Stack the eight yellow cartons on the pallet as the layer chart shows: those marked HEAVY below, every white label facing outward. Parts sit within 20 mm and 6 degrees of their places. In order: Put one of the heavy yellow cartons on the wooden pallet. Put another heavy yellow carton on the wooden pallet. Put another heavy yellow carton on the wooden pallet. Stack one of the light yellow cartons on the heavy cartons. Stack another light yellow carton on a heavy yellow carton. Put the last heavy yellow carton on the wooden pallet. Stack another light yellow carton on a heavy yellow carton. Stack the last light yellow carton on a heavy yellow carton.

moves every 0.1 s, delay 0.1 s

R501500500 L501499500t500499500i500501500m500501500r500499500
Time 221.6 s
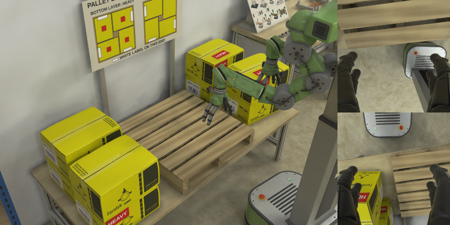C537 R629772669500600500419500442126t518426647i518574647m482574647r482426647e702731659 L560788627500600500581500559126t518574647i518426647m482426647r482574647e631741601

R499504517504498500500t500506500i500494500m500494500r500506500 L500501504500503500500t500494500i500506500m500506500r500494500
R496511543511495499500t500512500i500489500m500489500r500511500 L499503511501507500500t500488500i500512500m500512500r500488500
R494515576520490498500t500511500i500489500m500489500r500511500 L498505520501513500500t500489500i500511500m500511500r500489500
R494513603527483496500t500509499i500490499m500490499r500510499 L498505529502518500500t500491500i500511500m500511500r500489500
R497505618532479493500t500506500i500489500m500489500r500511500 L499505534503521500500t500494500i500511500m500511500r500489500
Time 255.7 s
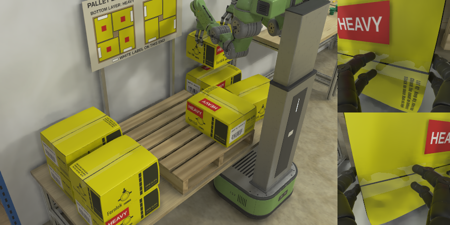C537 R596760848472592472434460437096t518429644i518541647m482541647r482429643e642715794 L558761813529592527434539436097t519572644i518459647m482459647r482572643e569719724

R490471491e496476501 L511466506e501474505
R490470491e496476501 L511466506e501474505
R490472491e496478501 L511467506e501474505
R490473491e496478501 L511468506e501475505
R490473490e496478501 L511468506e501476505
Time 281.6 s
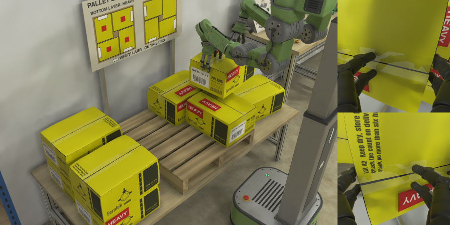C537 R595757750475592469440460430095t518430644i518541647m482541647r482429643e655704702 L561758711527592529440540430097t519573644i518459647m482459647r482572642e590704626

B466526508
B473521506
B480515504
B488510502
B495505501
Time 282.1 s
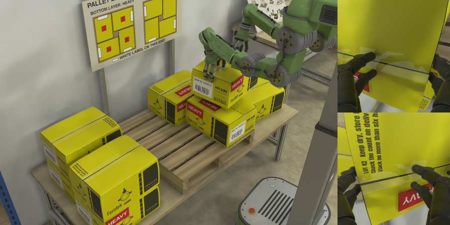C537 R596756730475592469442460429095t518430644i518541647m482541647r482429643e656704686 L562757690526592530442540429097t519573644i518459647m482459647r482572642e593704609

B501508503
B505518506
B507531510
B508543513
B509553517
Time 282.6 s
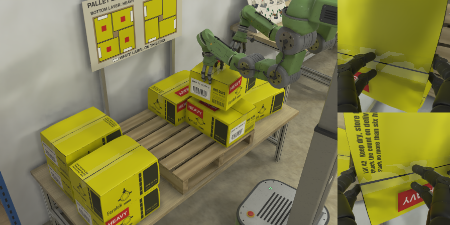C537 R587757725476591468443460428095t518429644i518541647m482541647r482429643e645704678 L555758684525592530443539427097t519573644i518459647m482459647r482572642e584704599

B510559519
B511562520
B511563520
B511561519
B511555517
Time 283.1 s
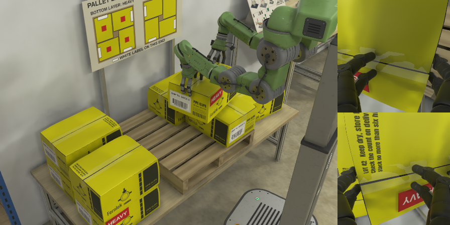C537 R554757695478592467448460424095t518429644i518541647m482541647r482429643e616704655 L524758652523592532449540424097t519573644i518459647m482459647r482572642e560704572

B509548515
B507539513
B505528509
B503515505
hold
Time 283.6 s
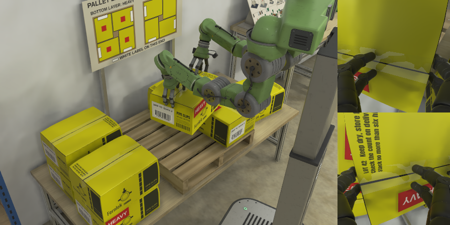C537 R533757675480592466452461422095t518429644i518541647m482541647r482429643e600704641 L505758631522592533452540422097t519573644i518459647m482459647r482573642e547704556

hold
hold
hold
hold
hold
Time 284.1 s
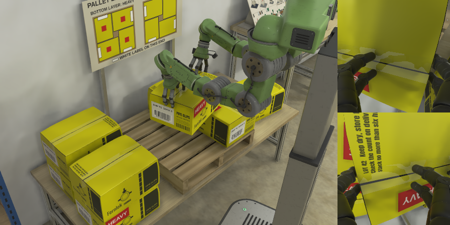C537 R534757677480592465452460422095t518429644i518541647m482541647r482429643e600704641 L507758633522592533452539421097t519573644i518459647m482459647r482572642e547704556

hold
hold
hold
R495494489498501503500 L508489510
R494493476498503503500 L504489499504503499500
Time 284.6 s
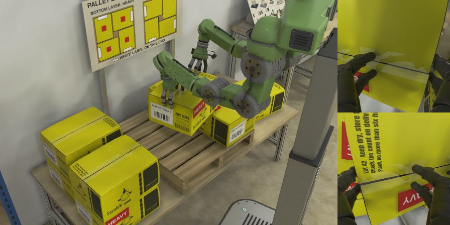C537 R533757676480592466452460422095t518429644i518541647m482541647r482429643e600704640 L506758632522592533452540422097t519573644i518459647m482459647r482572642e547704556

R492493459498506503500 L498489485504506499500
R491494444498509502500 L494490473504508499500
R491493437498510502500 L492490467503509499500
R492493435498510503500 L493490466503510499500
R492493438498510504500 L494491468503510499500
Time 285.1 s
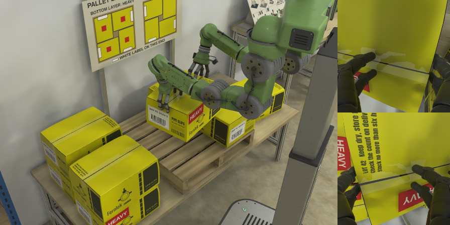C537 R533757658476592469442461428096t518429644i518541647m482541647r482429643e609710625 L501757617526592530443540428097t519573644i518459647m482459647r482573642e545704549

R492493444497510504500 L496493474503509499500
R491492453497508503500 L497493480503508499500
R491492469497505503500 L502493492
R491492483
R492491491 L508495508
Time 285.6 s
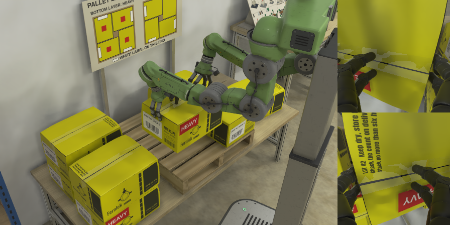C537 R533758639472592473433461436096t518429644i518541647m482541647r482429643e616712616 L496756603529591528434540436098t519573644i518459647m482459647r482573642e544704545

hold
hold
R493494491e497504501 L509497508e500503503
R493499491e496510501 L509503508e500509503
R492506491e496516501 L509510508e500515503
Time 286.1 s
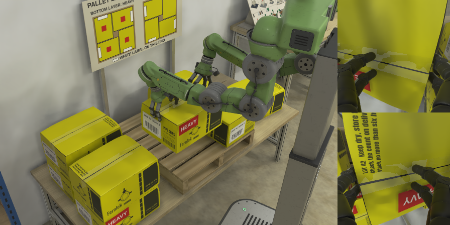C537 R533758639472592472434461436096t518429644i518541647m482541647r482429643e616714616 L496758603529592527434540436098t519573644i518459647m482459647r482573642e544705545

R491511492e496520501 L509515508e500520503
R491517492e496524501 L508520509e500524503
R492521492e497526501 L508524509e500527503
R492521492e498525500 L509524509e500526503
R492517492e497523501 L509520508e500524502
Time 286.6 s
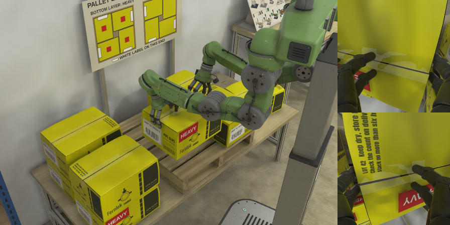C537 R533771639472592472434461436096t518429644i518541647m482541647r482429643e616726616 L496770603530592527434540436098t519573644i518459647m482459647r482573642e544718545

R492513491e497522501 L509516508e500522503
R492512491e497522501 L509515508e500522503
R492514491e497523501 L509517508e500523503
R492514492e496523501 L508518509e500523503
R491514492e496522501 L508518509e500522503
